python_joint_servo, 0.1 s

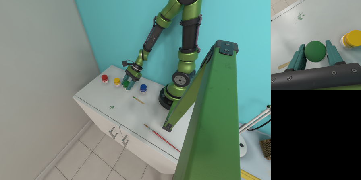R joints 9 11 3 145 64 43 28, 290 98 70, 24 57 -79, 92 -39 0, 48. Camera 19 434 542, 33 -55 -77, -86 -51 0
arm.servo_j([0.155, 0.198, 0.047, 2.529, 1.112, 0.753, 0.492])
arm.gripper.move(0.048)

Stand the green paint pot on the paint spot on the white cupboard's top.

arm.servo_j([0.119, 0.188, 0.069, 2.525, 1.156, 0.720, 0.536])
arm.gripper.move(0.039)
